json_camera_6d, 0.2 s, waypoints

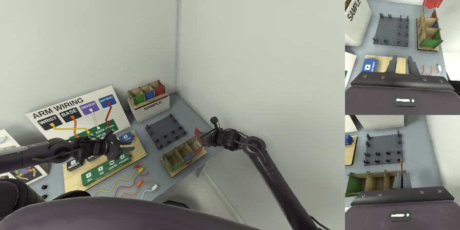R 157 107 698, -37 3 93, 84 -42 35, 3. L -214 156 648, 61 15 78, 54 65 -54, 29. Base. Head 11 50. Camera 750, 0 -64 -77
{"right": {"position": [0.157, 0.107, 0.698], "rotation": [-0.397, -0.909, -0.128, 0.841, -0.416, 0.346], "gripper": 0.003}, "left": {"position": [-0.214, 0.156, 0.648], "rotation": [0.584, -0.748, -0.316, 0.538, 0.648, -0.539], "gripper": 0.029}, "base": [0.000, 0.000, 0.000], "head": [0.191, 0.875]}

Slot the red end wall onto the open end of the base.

{"right": {"position": [0.157, 0.120, 0.713], "rotation": [-0.397, -0.909, -0.128, 0.842, -0.416, 0.344], "gripper": 0.000}, "left": {"position": [-0.215, 0.156, 0.648], "rotation": [0.584, -0.748, -0.316, 0.538, 0.648, -0.540], "gripper": 0.029}, "base": [0.000, 0.000, -0.001], "head": [0.188, 0.876]}
